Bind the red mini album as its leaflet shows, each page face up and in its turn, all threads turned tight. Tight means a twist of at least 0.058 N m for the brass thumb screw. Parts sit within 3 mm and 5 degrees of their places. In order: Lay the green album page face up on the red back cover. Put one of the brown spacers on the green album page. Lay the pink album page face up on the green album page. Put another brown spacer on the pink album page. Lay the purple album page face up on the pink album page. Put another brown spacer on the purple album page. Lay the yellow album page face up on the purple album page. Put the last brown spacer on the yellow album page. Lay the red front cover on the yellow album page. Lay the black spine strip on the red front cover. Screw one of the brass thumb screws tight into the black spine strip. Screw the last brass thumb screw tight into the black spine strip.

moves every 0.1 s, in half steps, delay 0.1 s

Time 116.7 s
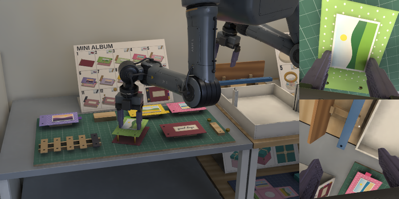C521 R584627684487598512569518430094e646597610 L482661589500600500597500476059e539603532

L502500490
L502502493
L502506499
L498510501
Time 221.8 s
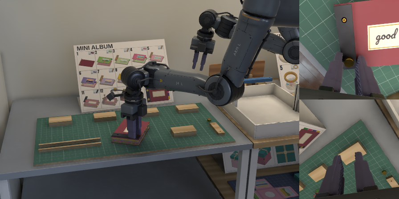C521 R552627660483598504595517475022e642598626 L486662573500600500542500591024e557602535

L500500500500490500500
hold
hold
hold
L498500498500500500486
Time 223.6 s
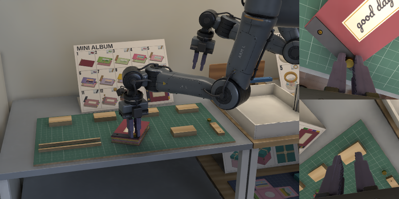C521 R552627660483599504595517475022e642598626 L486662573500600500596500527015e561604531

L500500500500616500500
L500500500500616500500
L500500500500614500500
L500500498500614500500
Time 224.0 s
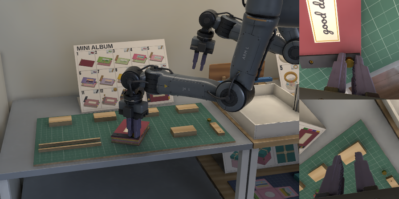C521 R552627660483599504595517475022e642598626 L486662573500600500582500443015e564605529

L500500498500616500500
L500500498500616500500
L500500500500614500500
L500500500500614500500
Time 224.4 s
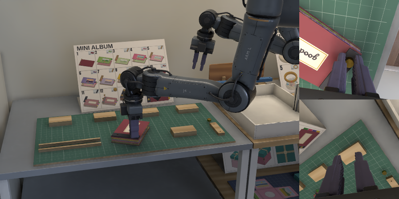C521 R552627660483599504595517475022e642598626 L486662573500600500507500400015e565605529

L500500500500616500500
L500500500500616500500
L500500500500614500500
L500500500500616500500
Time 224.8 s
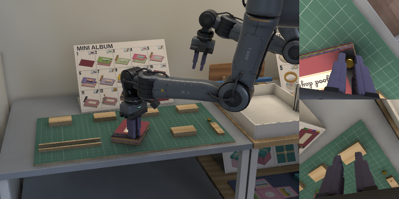C521 R552627660483599504595517475022e642598626 L486662573500600500427500432015e564604531

L500500500500616500500
L500500500500614500500e472492511
L500500500498614500500
L498500500498616500500
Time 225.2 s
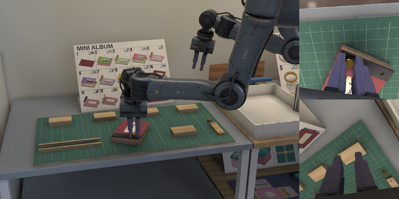C521 R552627660483599504595517475022e643598626 L486662573500600500401500514015e560603533

L500500498500616498500e481494506
L500500500500614498500e492498503
L500500500500614500500e498500502
L500500500500616500500e500502500
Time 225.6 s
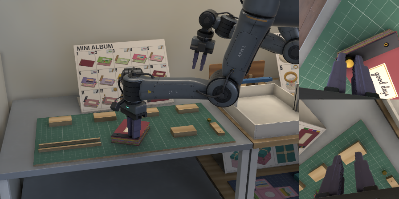C521 R552627660483598504595517475022e643598626 L486662573500600500448500585015e556602534

L500500500500618500500e502500500
L500500500500616500500e500500500
L500500500500608500510e500500500
L500500500500566500509
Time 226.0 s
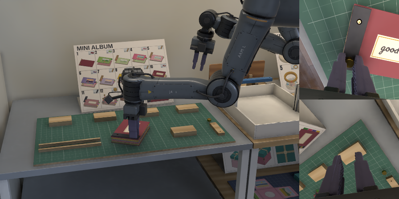C521 R552627660483599504595517475022e643598626 L486662573500600500534500594015e556602534

L500500500500522500500
hold
hold
hold
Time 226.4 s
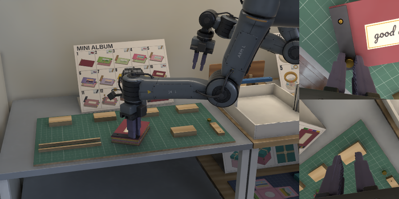C521 R552627660483598504595517475022e642598626 L486662573500600500560500580023e555602534

L500500500500492500500
L500498500500450500500
L500498500500406500500
L502500502500388500500
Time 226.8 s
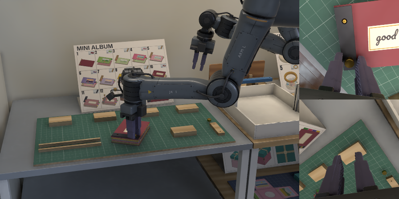C521 R552627660483598504595517475022e642598626 L486662573500600500546500589024e557602534

L500500500500386500500
L500498498500384500500
L500498500500384500500
L502500500498386500500
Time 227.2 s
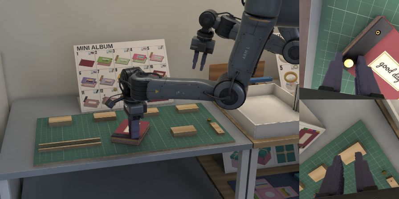C521 R552627660483599504595517475022e642598626 L486661573501600500461500592024e562604533

L500498500498384502500
L500498500500384502500
L500500500500386500500
L500500500500386500500
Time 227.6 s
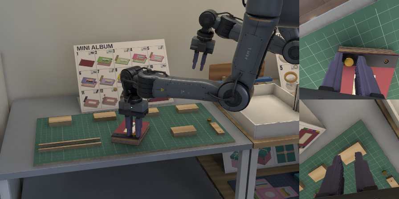C521 R552627660483599504595517475022e642598626 L486661573500600500404500528024e565605531

L498500500500384500500
L500500500500384500500
L500500500498384500500
L500500500498384500500
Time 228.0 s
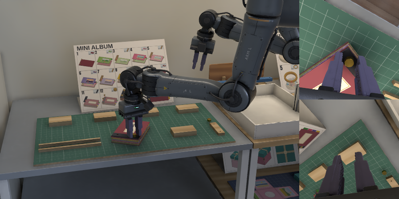C521 R552627660483599504595517475022e642598626 L486661573500600500418500443024e566605530

L500500500500386500500
L500500500500386500500
L500500500500384500500
L500500500500384500500e479494510
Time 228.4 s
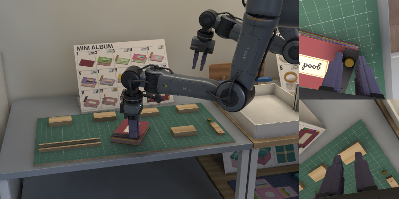C521 R552627660483599504595517475022e643598626 L486661573500600500492500400024e564604530

L500500500500384500500
L498500502500384500500
L500500500498386500500
L500500500498386498500
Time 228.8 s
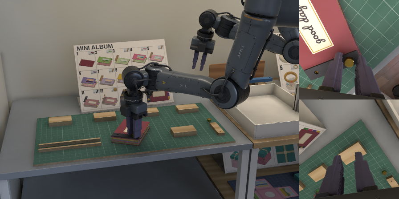C521 R552627660483598504595517475022e643598626 L486661573500600501573501432024e560603532

L500500500500386500500e484494511
L500500502500384500500e495498505
L502500500500384500500e498500500
L498498498500386500500e498500500
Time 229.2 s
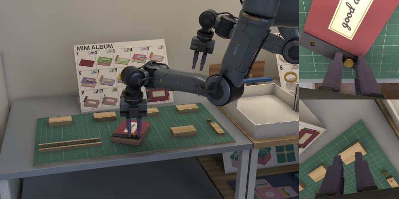C521 R552627660483599504595517475022e643598626 L486661573500600500599500514024e556602534

L498500500500384500500e498500500
L500500500500384500500e500500500
L502500500500392500500e500500500
L500500500500434500500
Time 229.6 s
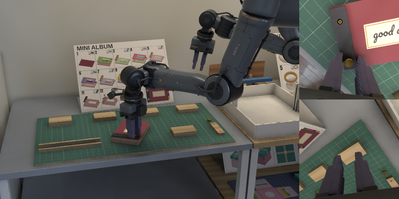C521 R552627660483599504595517475022e642598626 L486661573500600500552500585024e556602535

L500500500500478500500
hold
hold
L500500500500500500486
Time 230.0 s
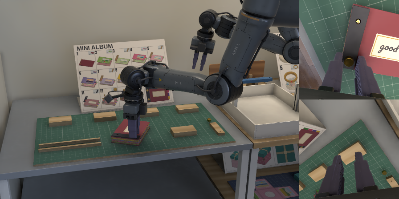C521 R552627660483599504595517475022e642598626 L486661573500600500525500597024e556602535

hold
hold
hold
hold
hold
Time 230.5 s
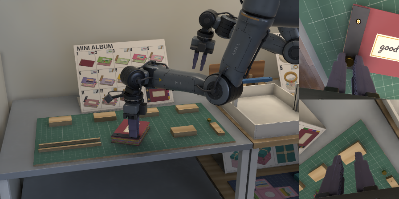C521 R552627660483599504595517475022e643598626 L486661573500600500524500597015e556602535

L500500500500508500500
L500500500500550500495
L500500500500594500504
L500500500500612500500
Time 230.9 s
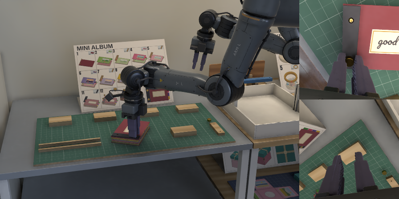C521 R552627660483599504595517475022e643598626 L486661573500600500549500587015e557602534

L500500500500616500500
L500500500500618500500
L500500500500616500500
L500500500500616500500
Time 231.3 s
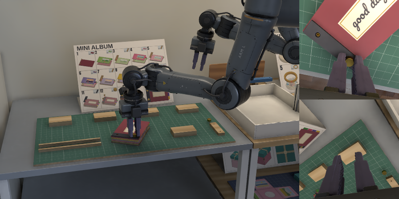C521 R552627660483599504595517475022e642598626 L486661573500600500599500517015e561604531

L500500500500616500500
L500500500500616500500
L500500500500616500500
L502500500500614500500
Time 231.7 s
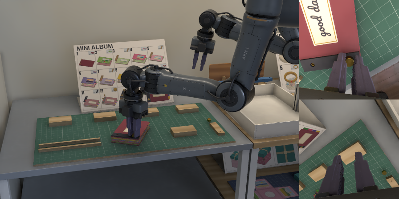C521 R552627660483599504595517475022e642598626 L486661573500600500575500434015e564604529

L502500498500614500500
L500500498500616500500
L500500500500614500500
L500500500500614500500
